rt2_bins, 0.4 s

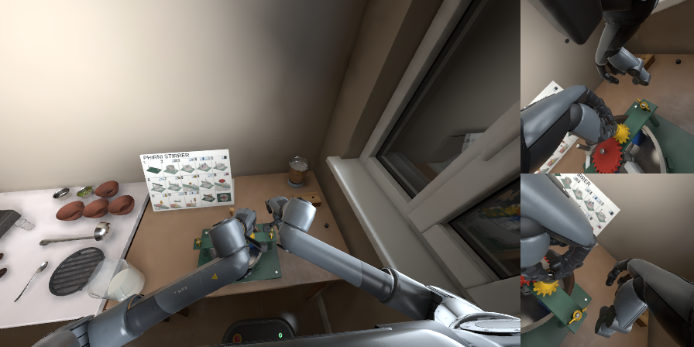R 462 -85 204, 0 1 -100, 98 21 0, 24, tips 17 18 108, 26 74 109, 6 44 75, -13 40 66. L 419 12 209, 4 -2 -100, -96 27 -4, 5, tips 17 -36 123, 24 -57 125, 6 -58 124, -13 -40 67. Base. Head -4 46. Camera 129 -6 798, 69 -5 -72, -7 -100 0

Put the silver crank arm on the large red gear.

0 128 128 128 128 128 128 192 128 128 128 128 128 128 128 128 128 128 128 128 128 128 127 127 127 121 239 128 128 128 128 128 128 128 128 128 128 128 128 128 128 128 128 128
